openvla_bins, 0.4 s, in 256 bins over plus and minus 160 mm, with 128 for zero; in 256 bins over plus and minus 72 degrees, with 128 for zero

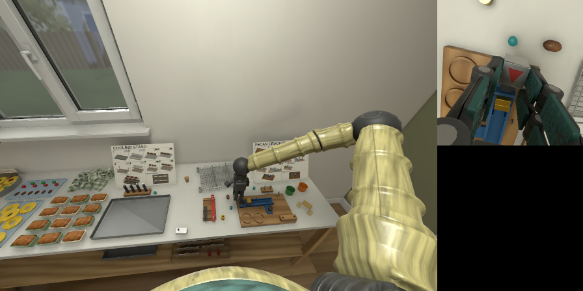R 111 285 840, 0 80 60, -4 -60 80, 28. Base. Camera 864, 0 -80 -60

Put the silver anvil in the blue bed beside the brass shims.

198 128 139 128 125 126 45 128 128 128
